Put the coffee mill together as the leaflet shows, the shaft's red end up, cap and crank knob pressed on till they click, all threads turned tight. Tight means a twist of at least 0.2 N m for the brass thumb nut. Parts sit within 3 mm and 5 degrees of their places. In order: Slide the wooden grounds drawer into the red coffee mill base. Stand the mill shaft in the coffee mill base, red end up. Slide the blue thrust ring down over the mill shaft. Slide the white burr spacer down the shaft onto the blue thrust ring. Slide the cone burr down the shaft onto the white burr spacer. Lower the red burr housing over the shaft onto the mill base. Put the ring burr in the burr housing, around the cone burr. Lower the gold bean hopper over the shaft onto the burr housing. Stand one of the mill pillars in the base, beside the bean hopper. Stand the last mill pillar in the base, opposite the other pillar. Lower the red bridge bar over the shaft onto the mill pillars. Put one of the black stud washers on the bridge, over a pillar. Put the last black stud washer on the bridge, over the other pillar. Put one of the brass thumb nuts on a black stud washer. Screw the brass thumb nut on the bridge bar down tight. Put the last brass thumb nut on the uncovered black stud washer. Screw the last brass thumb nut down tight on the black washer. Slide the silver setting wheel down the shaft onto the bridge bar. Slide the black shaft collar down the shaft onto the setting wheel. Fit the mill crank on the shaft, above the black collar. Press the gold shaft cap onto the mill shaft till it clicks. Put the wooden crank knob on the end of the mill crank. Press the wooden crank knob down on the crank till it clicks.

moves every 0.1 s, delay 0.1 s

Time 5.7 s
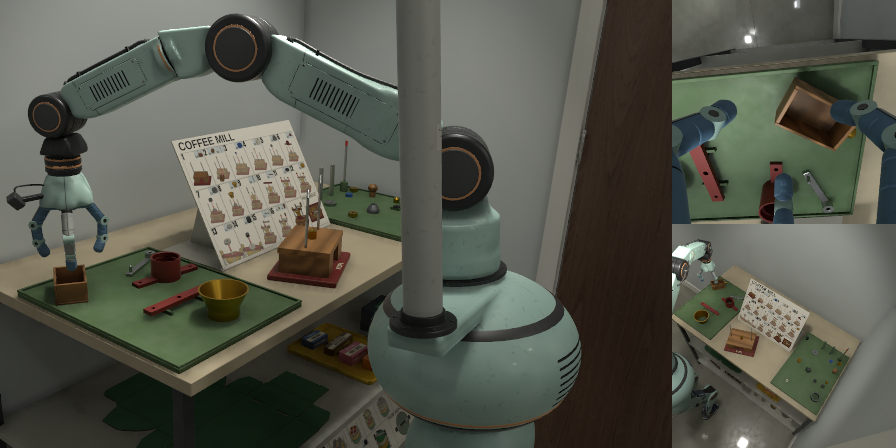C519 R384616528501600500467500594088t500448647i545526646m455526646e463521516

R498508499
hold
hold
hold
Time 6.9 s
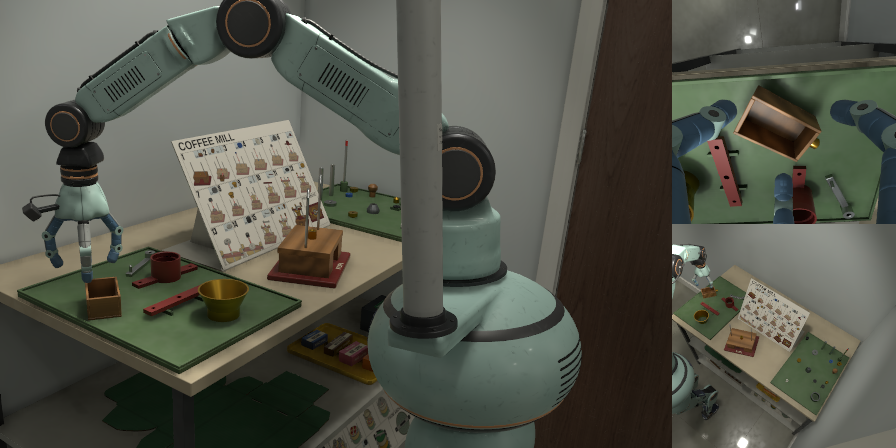C519 R396615521499600500462500593088t500448647i545526646m455526646e470508513

R508506495
R503504498
R501501499
hold
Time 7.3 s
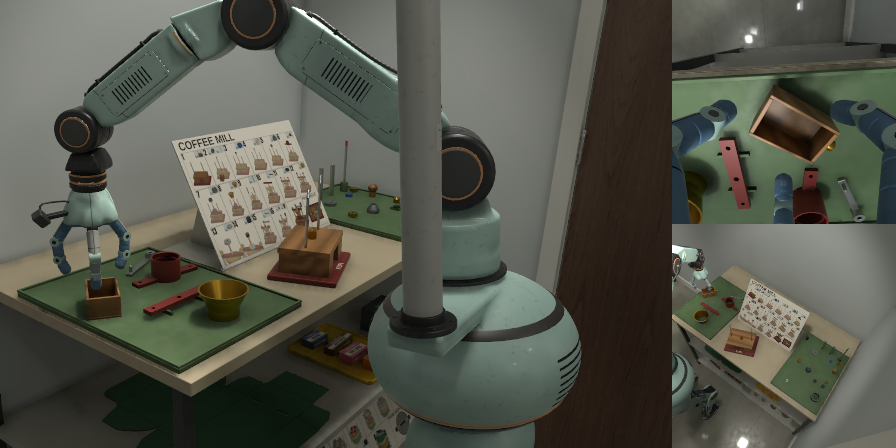C519 R398617519499600500462500593088t500448647i545526646m455526646e470507512

hold
R504505497
R509511494500501500500
R511515493
R511517493500501500500
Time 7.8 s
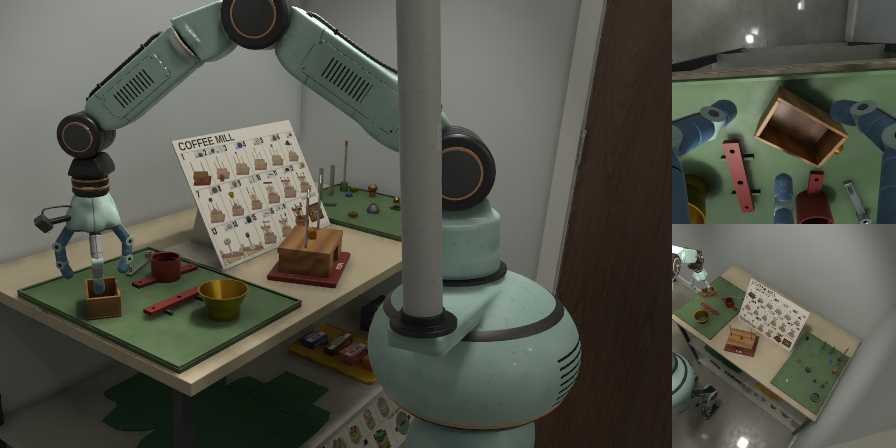C519 R401620517500600500463500593088t500448647i545526646m455526646e470507512

R507521496
R502523499
R500520500
R500515500
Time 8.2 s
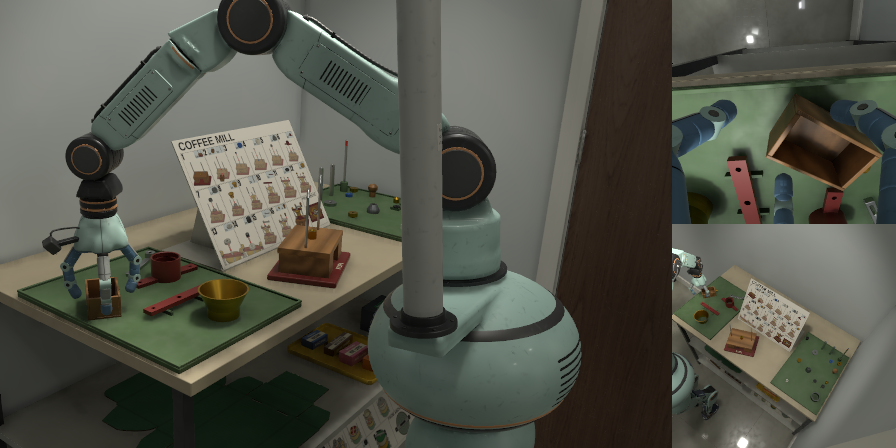C519 R403629516500600500464500593088t500448647i545526646m455526646e468511511

R500508500500500500500
hold
hold
hold
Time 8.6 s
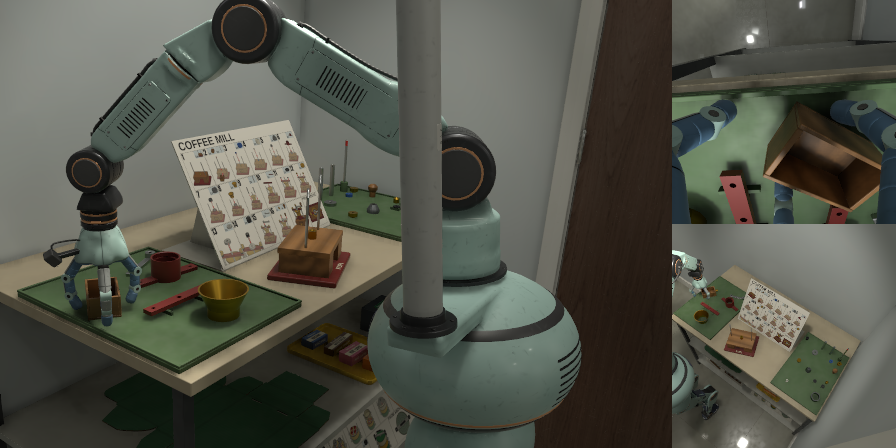C519 R403632516500600500464500593088t500448647i545526646m455526646e467512511

Rt500505500i495498500m505498500
hold
Rt500505500i496497500m505498500
Rt500505500i496497500m504497500
Rt500505500i496497500m504497500
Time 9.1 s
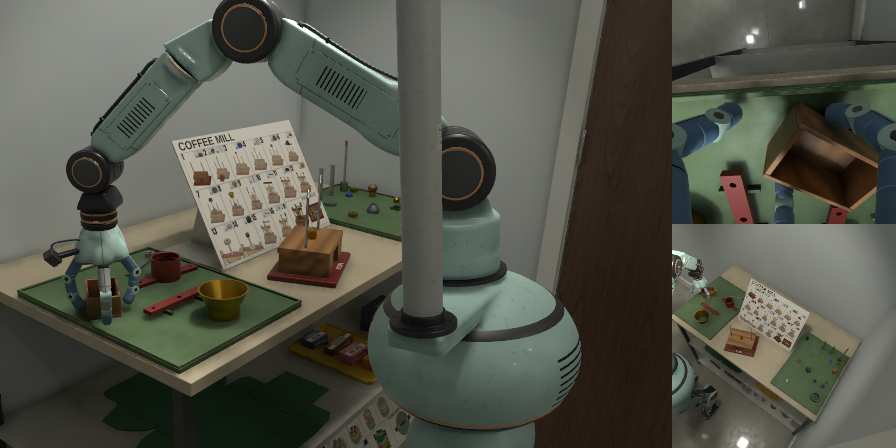C519 R403632516500600500464500593076t500454647i540523646m460523646e467512511

Rt500505500i496498500m504497500
Rt500505500i496498500m504498500
Rt500505500i496498500m504498500
Rt500505500i496498500m504498500
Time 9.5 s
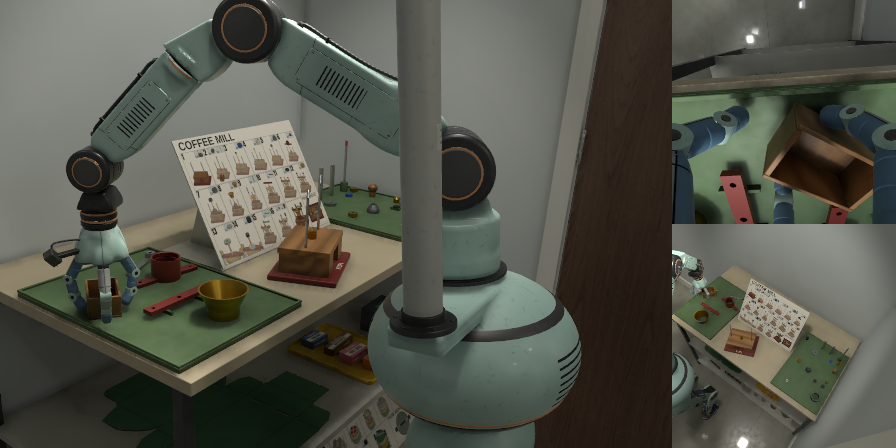C519 R403632516500600500464500593066t500460647i536521647m464520647e467512511

Rt500506500i500501500m501500500
Rt500506500i500501500m500501500
Rt500506500
Rt500506500
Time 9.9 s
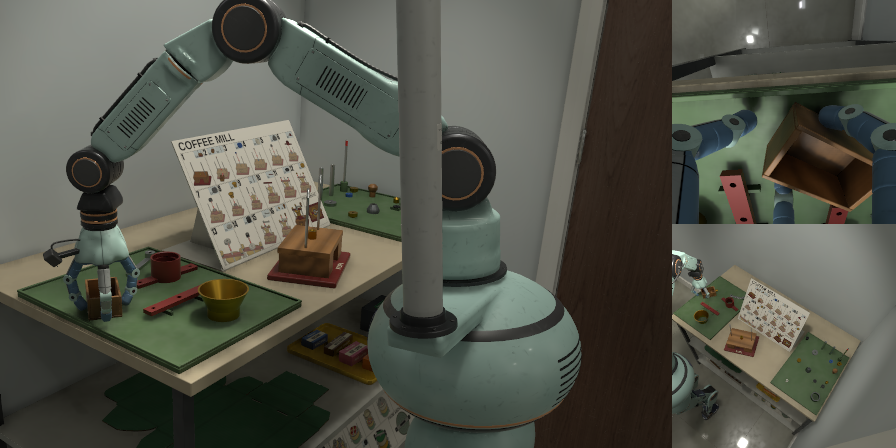C519 R403632516500600500464500593061t500468647i536521647m464521647e467512511

Rt500506500
Rt500506500
Rt500506500
Rt500506500
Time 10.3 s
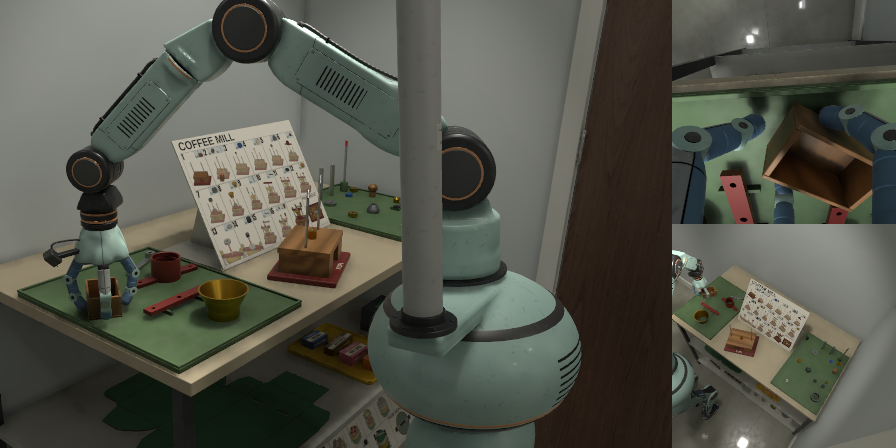C519 R403632516500600500464500593056t500475647i536521647m464521647e467512511

Rt500506500
Rt500505500
Rt500506500
Rt500506500
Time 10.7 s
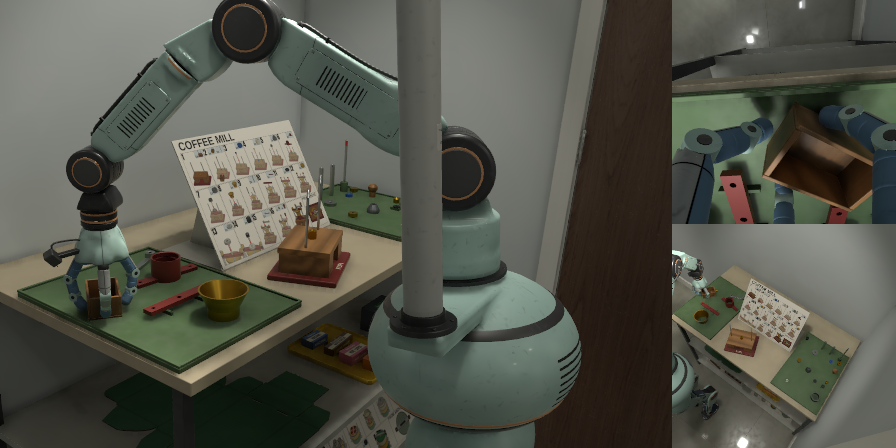C519 R403632516500600500464500593051t500482647i536521647m464521647e467512511

Rt500506500
Rt500506500
Rt500506500
Rt500506500
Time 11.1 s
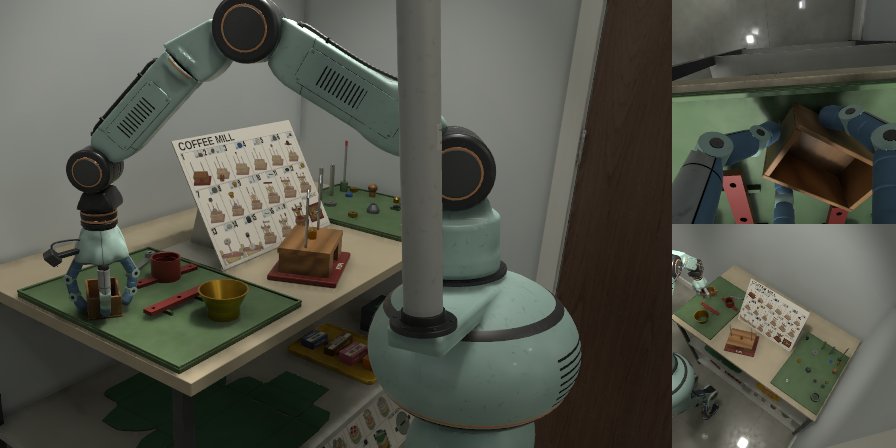C519 R403632516500600500464500593047t500489647i536521647m464521647e467512511

Rt500502498i496497499m504497499
Rt500504497i491494498m509494498
Rt500506496i486492497m514492497
Ri487494497m512494497
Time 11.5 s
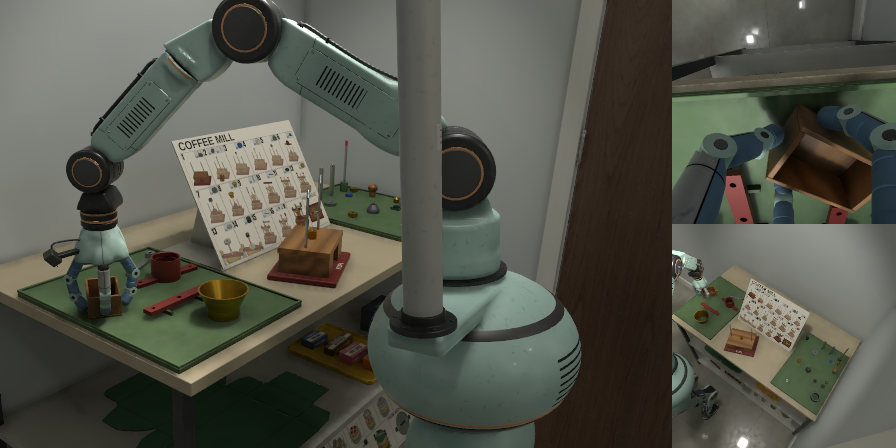C519 R403632516500600500464500593041t500492646i534519646m466518646e467512512

Ri488496497m512496497
Rt500505497
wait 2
Rt500502499i494498499m506498499
Rt500500501i500500501m500500501
Rt500498500i502501500m498501500
Rt500496500i503502500m497502500
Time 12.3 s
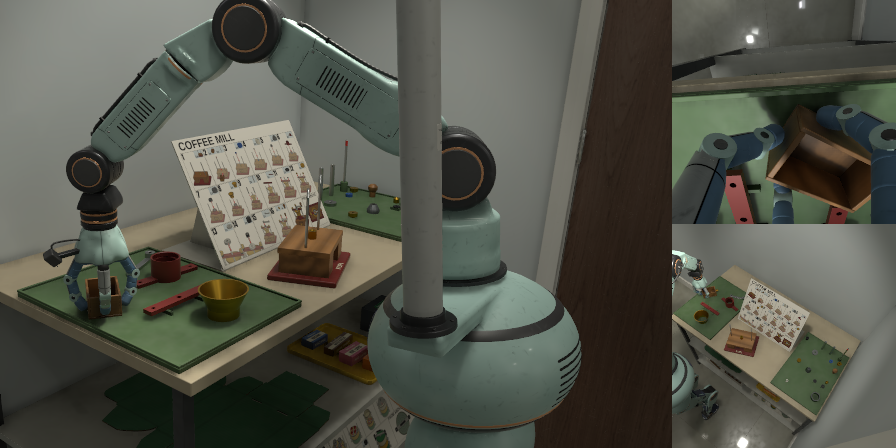C519 R403632516500600500464500593044t500491646i536519647m465519647e467512511

Rt500483500i508505500m491506500
Rt500469501i518512500m482512500
Rt500466501i518511500m482511500
Rt500474500i510506500m490506500
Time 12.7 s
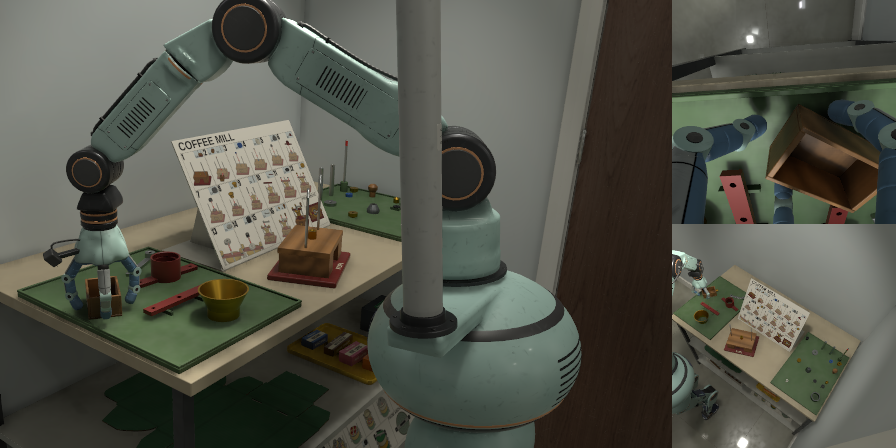C519 R403632516500600500464500593087t500462647i551529647m449529647e467512511

Ri500500499m500500499
Rt500494500i495497500m505497500
Ri493496500m508496500
Rt500499500i494497500
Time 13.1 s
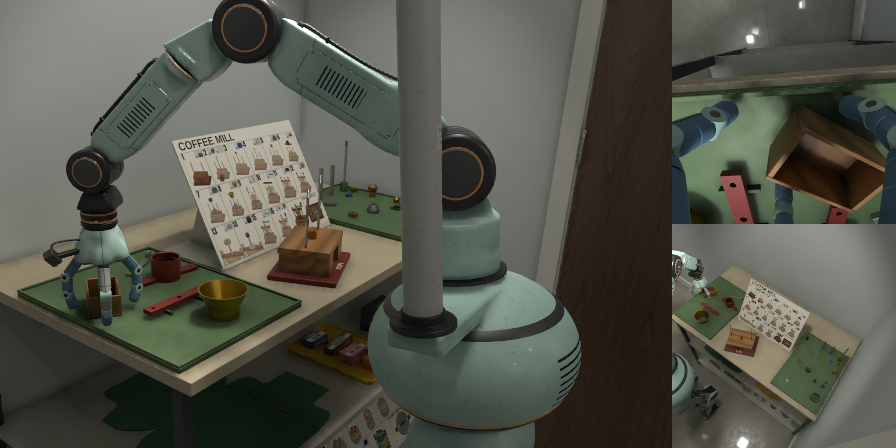C519 R403632516500600500464500593094t500449647i549528647m451528647e467512511

Rm504498500
hold
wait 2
R500495500
R500487500
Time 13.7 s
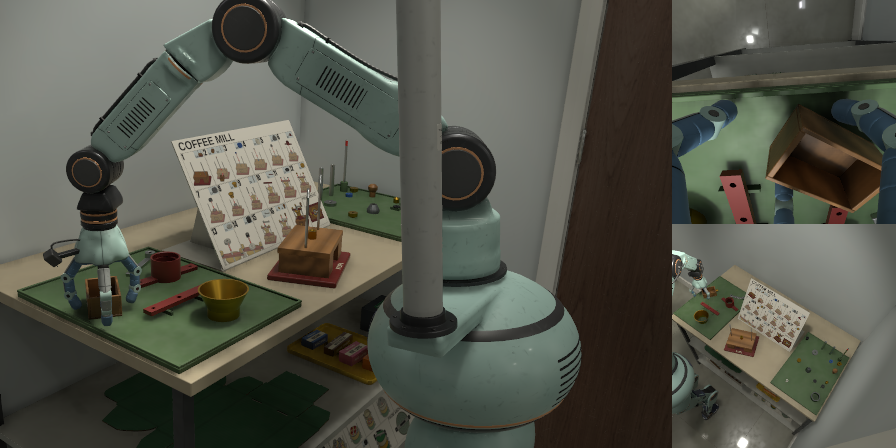C519 R403632516500600500464500593089t500448647i546526647m454526647e468511511

R500478500
R500471500
R500472500
R500479500
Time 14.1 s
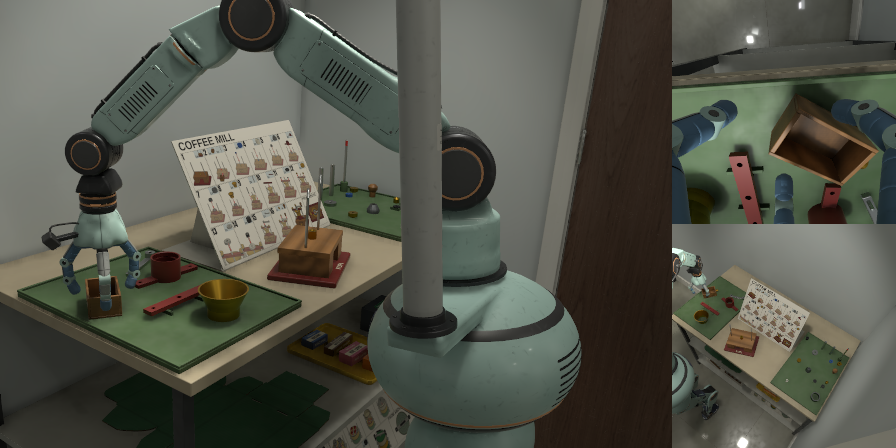C519 R403621516499600500464500593089t500448647i546526647m455526647e472505511

R499487500
hold
hold
R500500500
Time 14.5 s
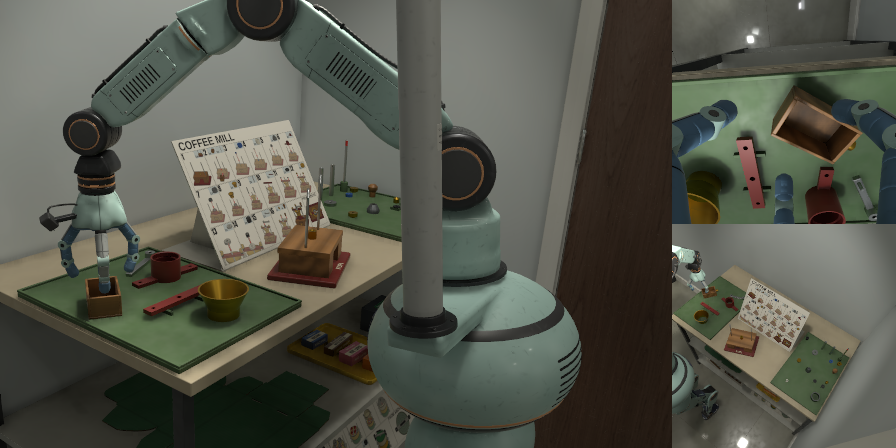C519 R403617516500600500464500593089t500448647i546526647m455526647e473503511

hold
R500505501
R500514502500499500500
R500523502
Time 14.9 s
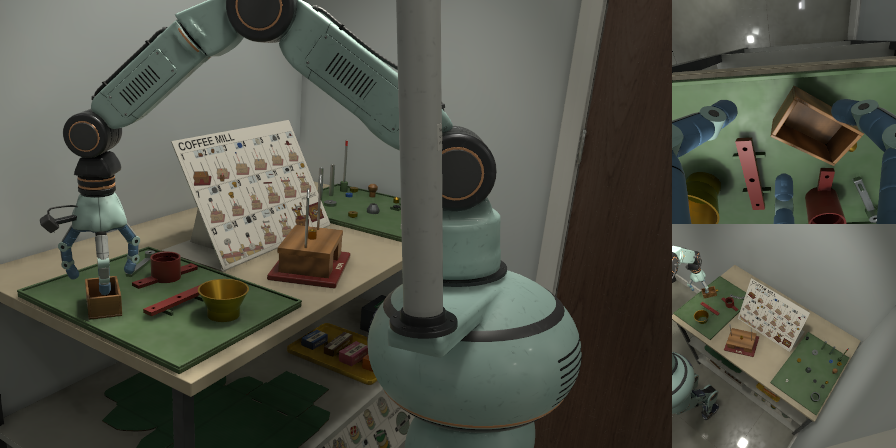C519 R403619516500600500463500593089t500448647i546526647m455526647e472505511

R500529501
R500528501
R500520500
R500512500
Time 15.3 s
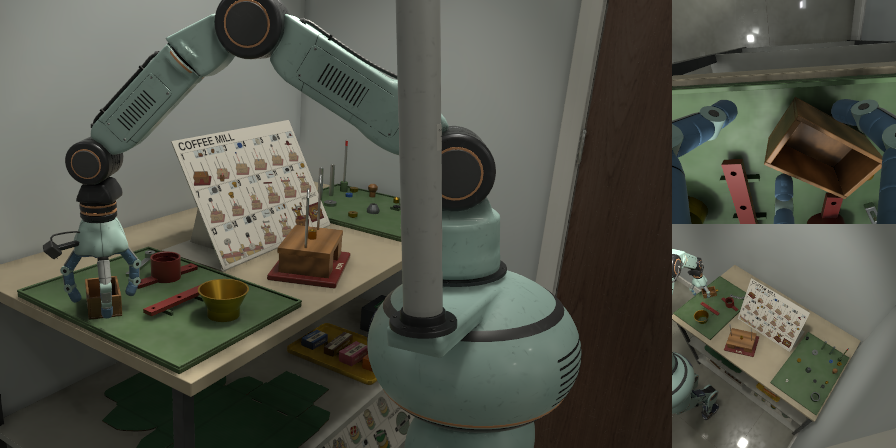C519 R403631517500600500463500593089t500448647i546526647m455526647e468511512

R500505500
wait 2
Rt500504500i496498500m504498500
hold
Rt500504500i496498500m504497500
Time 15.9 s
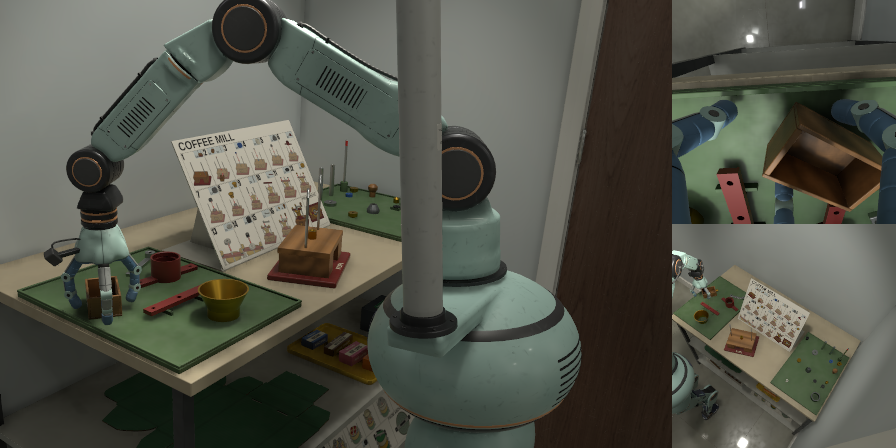C519 R403632517500600500463500593083t500451647i543525647m457525647e467512512

Rt500505500i496497500m504497500
Rt500505500i496497500m504497500
Rt500505500i496497500m504498500
Rt500505500i496498500m505498500
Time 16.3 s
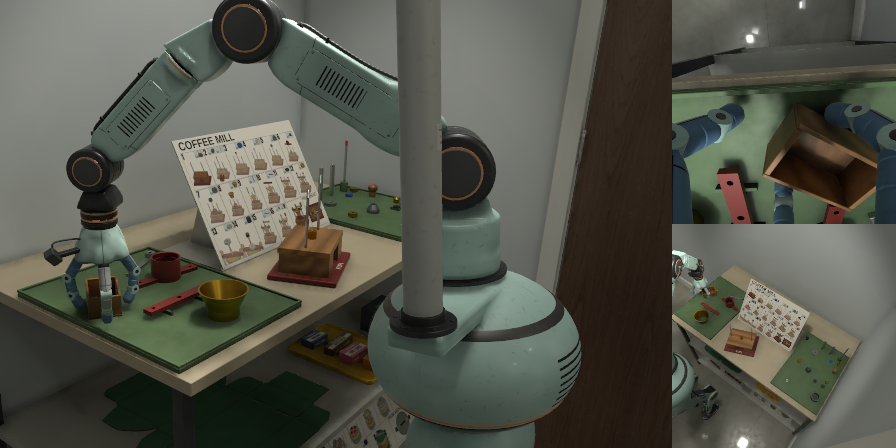C519 R403632517500600500463500593074t500456647i539522647m461522647e467512512

Rt500505500i495498500m505498500
Rt500505500i495498500m505497500
Rt500506500i496498500m505497500
Rt500506500i500501500m500500499
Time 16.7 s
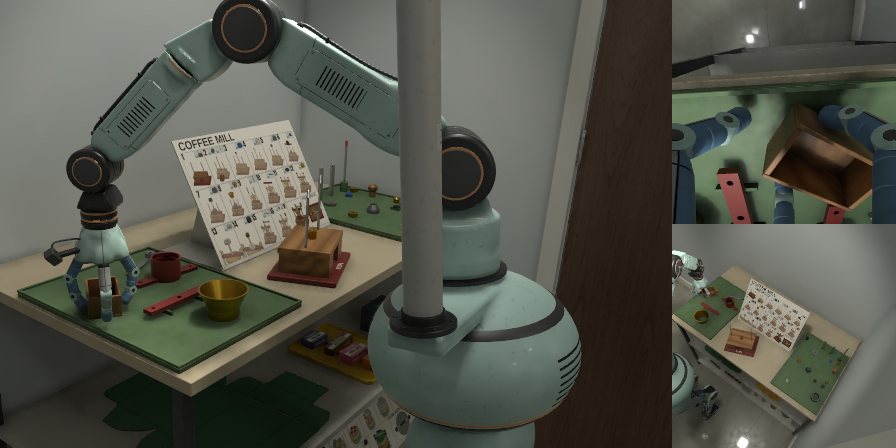C519 R403632517500600500463500593064t500462647i536520647m465520647e467512512

Rt500506500i500501500
Rt500506500
Rt500506500
Rt500506500m500500501
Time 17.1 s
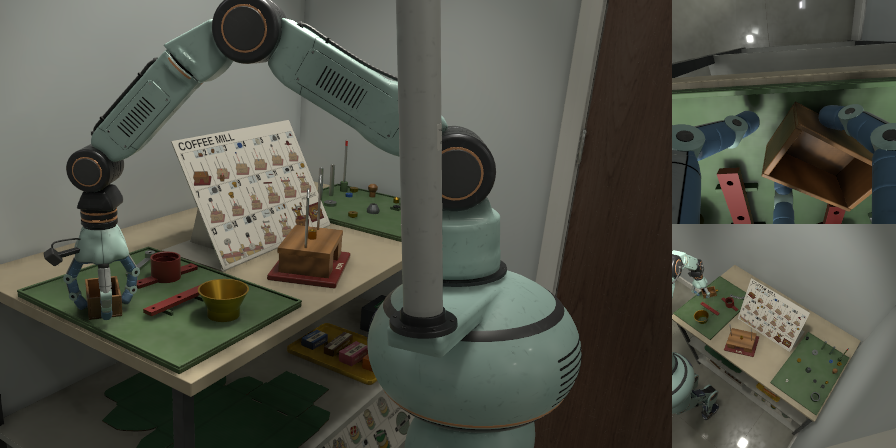C519 R403632517500600500463500593060t500470647i536521647m464520646e467512512

Rt500506500
Rt500506500
Rt500506500
Rt500506500
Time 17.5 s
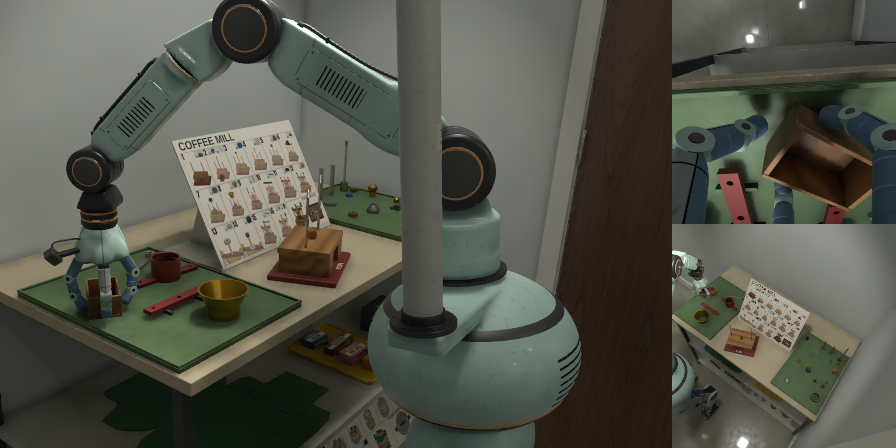C519 R403632517500600500463500593055t500477647i536521647m464520647e467512512

Rt500506500
Rt500506500
Rt500506500
Rt500506500
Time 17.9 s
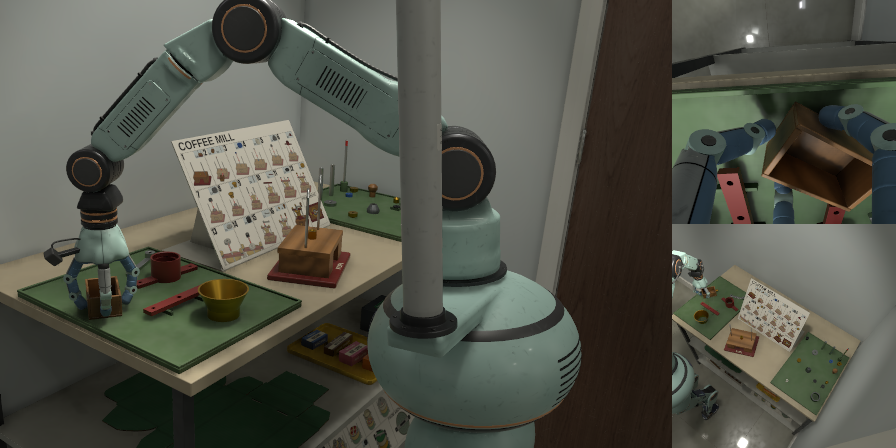C519 R403632517500600500463500593050t500485647i536521647m464520647e467512512

Rt500506500
Rt500506500
Rt500503498i495497499m505497499
Rt500504496i491495498m510495498
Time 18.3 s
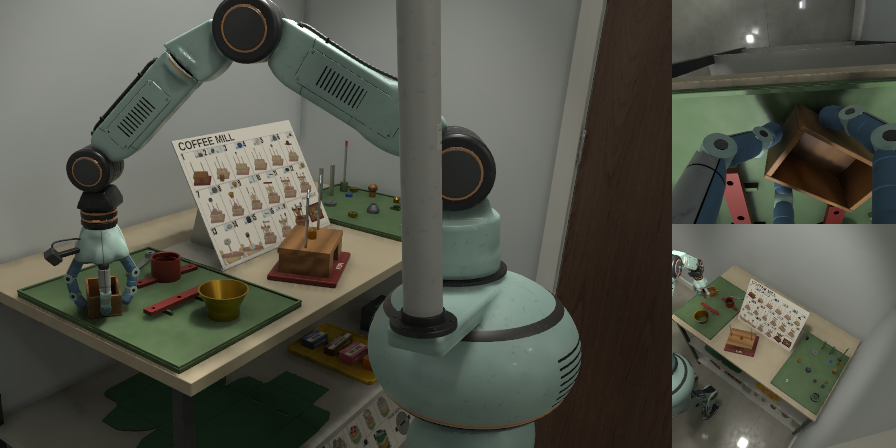C519 R403632517500600500463500593045t500492647i536521647m464520647e467512512

Rt500506495i487492497m513493496
Ri489494497m512494497
Rm511495497
Rt500504498
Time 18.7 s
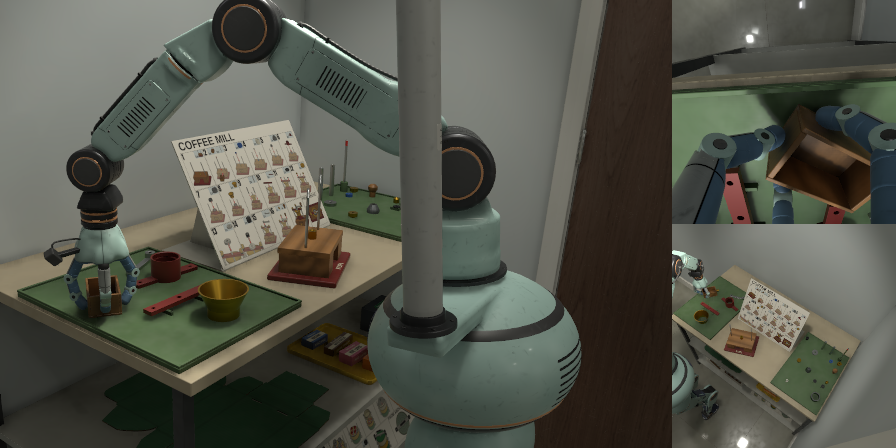C519 R403632517500600500463500593041t500493645i534518646m466518646e467512512

hold
Ri489496497
Rt500503498i491497498m508497498
Rt500501500i497499500m503499500
Rt500499500i501501500m499501500
Rt500497500i503502500m497502500
Rt500495500i504502500m496502500
Rt500471501i514509500m486509500
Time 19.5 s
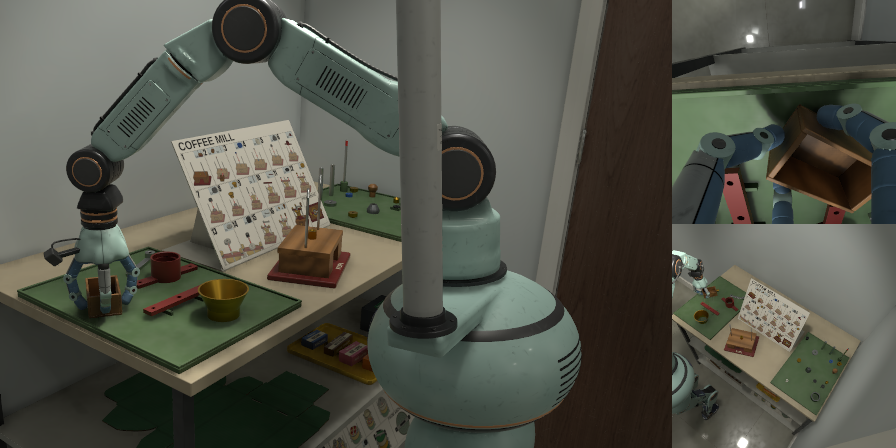C519 R403632517500600500463500593046t500491645i537520646m464519646e467512512

Rt500464502i520513500m480513500
Rt500469501i514509500m486509500
Rt500481500i504503500m496503500
Ri496498500m504498500
